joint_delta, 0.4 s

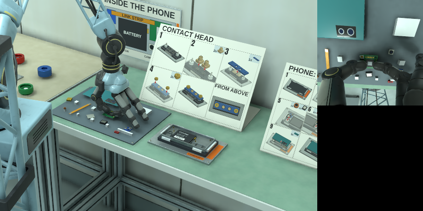R joints -8 50 -25 115 51 26 50, 624 -129 16, 1 1 -100, -30 -95 -1, 14, tips 0 -21 158, 30 122 159, 0 17 160, -30 124 158. Torso joints 573. Camera -920 -647 975, 85 19 -49, 24 -97 3

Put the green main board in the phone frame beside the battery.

R500500500500500500500486t500501499i500491507m500498499r500489508
